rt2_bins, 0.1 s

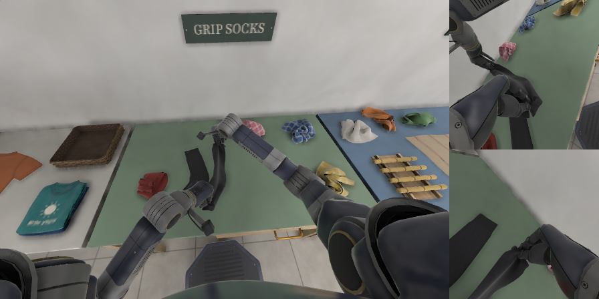R 589 -32 930, 0 -1 -100, 97 24 0, 0, tips 14 43 125, 22 53 127, 2 50 125, -13 47 121, -28 48 109. L 303 36 930, 0 0 -100, -79 61 0, 0, tips 15 -41 125, 21 -52 126, 4 -51 126, -12 -47 122, -28 -49 110. Base. Camera 108 -8 1493, 61 -7 -79, -12 -99 0

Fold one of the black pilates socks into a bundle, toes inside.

0 128 137 126 128 128 128 255 128 128 128 128 128 128 128 128 128 128 128 128 128 128 128 129 137 126 128 128 128 255 128 128 128 128 128 128 128 128 128 128 128 128 128 128 128 128 128 128
